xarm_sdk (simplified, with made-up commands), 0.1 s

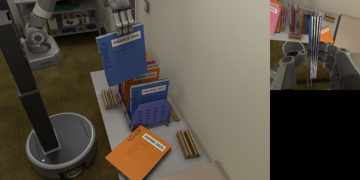R 415 -452 669, 7 -16 -98, -10 -98 15, 21, tips 0 -25 176, 30 19 178, 0 19 177, -30 19 178. Base. Camera -14 -1356 1181, 36 65 -67, 88 -48 1
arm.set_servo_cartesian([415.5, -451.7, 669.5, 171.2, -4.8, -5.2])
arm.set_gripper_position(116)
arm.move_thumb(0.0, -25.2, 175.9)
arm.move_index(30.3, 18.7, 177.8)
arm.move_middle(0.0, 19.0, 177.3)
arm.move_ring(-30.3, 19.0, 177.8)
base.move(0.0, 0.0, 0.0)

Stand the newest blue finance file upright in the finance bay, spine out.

arm.set_servo_cartesian([399.5, -492.1, 668.3, 171.8, -6.1, -8.7])
arm.set_gripper_position(33)
arm.move_thumb(0.0, -10.4, 170.6)
arm.move_index(30.3, 13.0, 175.7)
arm.move_middle(0.0, 12.9, 175.0)
arm.move_ring(-30.3, 12.2, 175.6)
